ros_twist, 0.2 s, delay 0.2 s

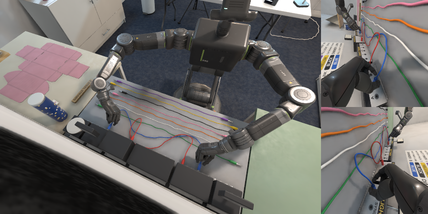R 653 -462 36, 67 -7 -74, 11 99 0, 8, tips 16 30 124, 17 64 125, 7 43 70, -10 42 60, -22 41 55. L 709 56 36, 67 -7 -74, 11 99 0, 8, tips 16 -31 124, 16 -63 125, 6 -44 68, -10 -42 59, -22 -40 55. Base. Camera 870 -75 789, -46 -18 -87, -31 95 -3

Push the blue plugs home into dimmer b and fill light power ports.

right_twist: {linear: {x: 0.000, y: 0.002, z: -0.001}, angular: {x: 0.00, y: 0.00, z: 0.00}}
right_gripper: {position: 0.008}
right_thumb: {thumb_x: 0.000, thumb_y: 0.000, thumb_z: 0.000}
right_index: {index_x: 0.000, index_y: 0.000, index_z: 0.000}
right_middle: {middle_x: 0.001, middle_y: -0.001, middle_z: 0.006}
right_ring: {ring_x: 0.000, ring_y: 0.000, ring_z: 0.006}
right_little: {little_x: 0.001, little_y: -0.001, little_z: 0.005}
left_twist: {linear: {x: -0.002, y: -0.002, z: -0.002}, angular: {x: 0.00, y: 0.00, z: 0.00}}
left_gripper: {position: 0.008}
left_thumb: {thumb_x: 0.000, thumb_y: 0.000, thumb_z: 0.000}
left_index: {index_x: 0.000, index_y: 0.000, index_z: 0.000}
left_middle: {middle_x: 0.000, middle_y: 0.001, middle_z: 0.007}
left_ring: {ring_x: 0.000, ring_y: -0.001, ring_z: 0.006}
left_little: {little_x: 0.000, little_y: -0.001, little_z: 0.005}
cmd_vel: {linear: {x: 0.000, y: 0.000}, angular: {z: 0.00}}
